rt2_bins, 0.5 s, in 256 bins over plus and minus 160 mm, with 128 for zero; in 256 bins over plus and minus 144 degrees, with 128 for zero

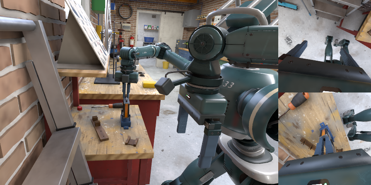R 426 -271 142, 0 0 -100, -97 25 0, 8. L 321 266 227, 0 0 -100, 0 -100 0, 110. Base. Camera 491 575 444, -15 -94 -32, -99 13 6

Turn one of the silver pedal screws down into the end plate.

0 128 128 127 128 128 149 203 128 128 128 128 128 128 0 128 128 128
